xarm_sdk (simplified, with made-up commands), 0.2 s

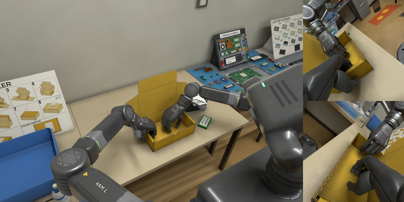R 521 -126 798, 0 -3 -100, -3 100 -3, 27, tips 15 26 124, 21 68 125, 4 68 125, -12 67 121, -28 69 109. L 512 23 809, 1 0 -100, 3 100 0, 13, tips 15 -33 123, 20 -61 124, 4 -61 123, -12 -64 120, -28 -63 109. Base. Camera -29 321 1566, 66 -38 -65, -48 -88 2
right.set_servo_cartesian([520.8, -126.4, 797.9, -178.5, 0.0, -178.5])
right.set_gripper_position(236)
right.move_thumb(15.1, 25.9, 124.0)
right.move_index(21.3, 67.5, 125.3)
right.move_middle(3.8, 67.6, 125.1)
right.move_ring(-12.1, 67.4, 121.3)
right.move_little(-27.7, 69.3, 108.8)
left.set_servo_cartesian([511.8, 23.4, 809.4, -179.7, 0.4, 178.5])
left.set_gripper_position(111)
left.move_thumb(15.4, -33.4, 122.6)
left.move_index(20.3, -60.9, 123.8)
left.move_middle(3.9, -61.0, 123.2)
left.move_ring(-11.9, -63.5, 120.5)
left.move_little(-27.6, -63.1, 109.3)
base.move(0.0, 0.0, 0.0)

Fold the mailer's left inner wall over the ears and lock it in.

right.set_servo_cartesian([518.9, -128.3, 784.2, -177.1, -0.2, -178.5])
right.set_gripper_position(297)
right.move_thumb(15.2, 25.8, 124.0)
right.move_index(21.9, 80.5, 127.2)
right.move_middle(3.7, 67.7, 125.0)
right.move_little(-27.8, 69.4, 108.8)
left.set_servo_cartesian([512.4, 22.1, 809.3, -179.7, 0.4, 178.5])
left.set_gripper_position(214)
left.move_thumb(15.4, -25.8, 123.1)
left.move_index(21.3, -67.1, 124.8)
left.move_middle(3.9, -67.1, 124.3)
left.move_ring(-11.9, -67.6, 120.9)
left.move_little(-27.4, -71.5, 109.3)
base.move(0.0, 0.1, 0.0)
